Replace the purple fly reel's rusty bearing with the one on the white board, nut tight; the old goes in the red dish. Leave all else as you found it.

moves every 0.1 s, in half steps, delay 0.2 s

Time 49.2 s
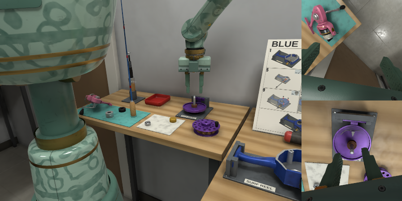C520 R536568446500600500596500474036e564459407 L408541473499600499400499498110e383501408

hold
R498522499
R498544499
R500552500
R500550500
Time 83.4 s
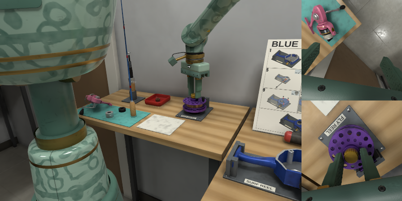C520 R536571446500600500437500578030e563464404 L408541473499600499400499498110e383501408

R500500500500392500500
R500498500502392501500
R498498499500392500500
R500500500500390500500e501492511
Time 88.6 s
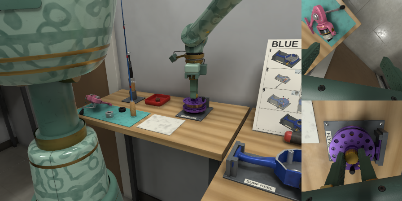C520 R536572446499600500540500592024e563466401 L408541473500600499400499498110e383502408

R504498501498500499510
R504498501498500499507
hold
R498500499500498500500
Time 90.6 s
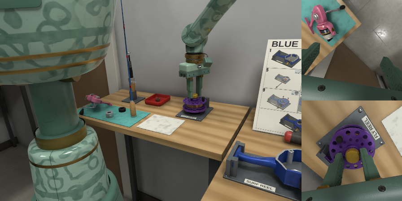C520 R536572446500600500429500430031e563462406 L408541473499600499400499498110e383501408

R498498499502392501500
R498498499502392501500
R500500500500392500500
R500500500500392500500
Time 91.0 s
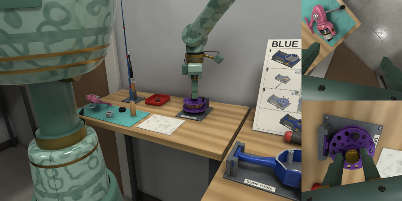C520 R536571446500600500504500400031e563461407 L408541473499600499400499498110e383501408

R501500498500390500500e501492511
R500498500502390501500
R500498500502392501500
R500498500502392501500
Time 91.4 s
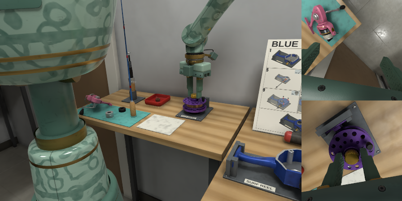C520 R536572446500600500577500437031e563460410 L408541473499600499400499498110e384502408

R500500500500416500500
R498500499500460500500
hold
hold
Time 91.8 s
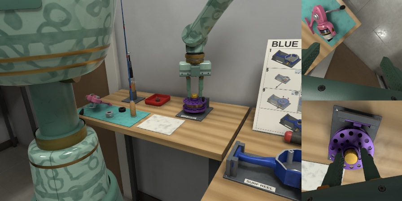C520 R536572446500600499600500490031e563460411 L408541473499600499400499498110e384502408

R501500498500502500469
hold
R500498500
hold
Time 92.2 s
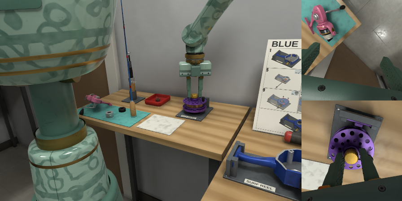C520 R536572446500600500600500490023e563460411 L408541473499600499400499498110e383502408

R502498501501524498500
R502498501501570498500
R502498501500600500500
R503498500498608499500
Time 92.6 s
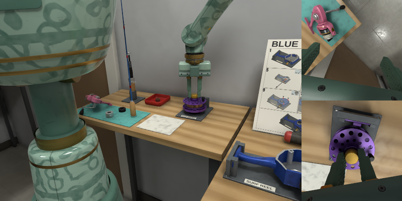C520 R536572446500600500594500466023e563460410 L408541473499600499400499498110e384502408

R502498501498608499500
R502498501498608499500e499500502
R502498501498608499500
R502498501498608499500
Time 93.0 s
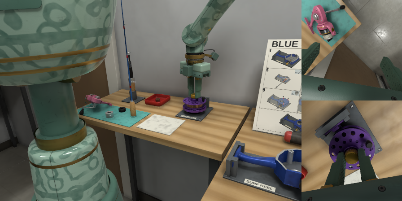C520 R536572446500600500538500408023e563461409 L408541473500600499400500498110e383502408

R502498501498608499500
R502498501498608499500
R502498501497610500500
R502498501497610500500
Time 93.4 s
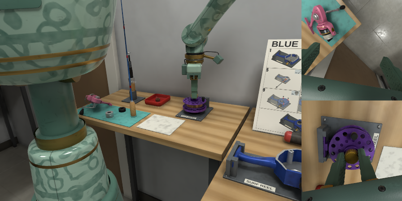C520 R536572446500600501457501410023e563462407 L408541473499600499400499498110e383502408

R502500501500608500500
R500500503500608500500
R500500503499608502500
R500498503500610500500
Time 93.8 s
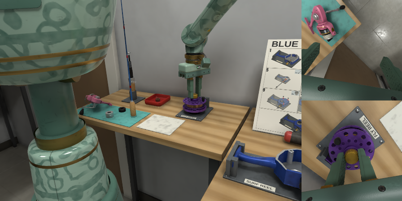C520 R536572446500600500404500471023e563463405 L408541473500600499400500498110e383502408

R503498503500610500500
R503500503500608500500e500500500
R503500503498608499500
R503500503500608500500
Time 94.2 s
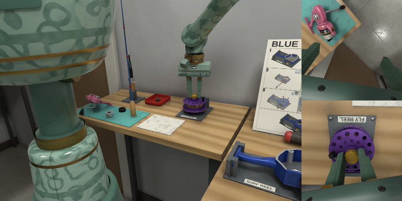C520 R536572446500600500415500552023e563464404 L408541473500600499400500498110e383502408

R503500503500610500500
R503498503498608499500
R503498503498608499500
R503500503498608499500
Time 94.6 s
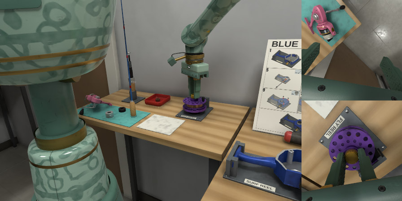C520 R536572446500600500482500598023e563465403 L408541473500600499400499498110e383502408

R503500503498584499500
R503498503500540500500
hold
hold
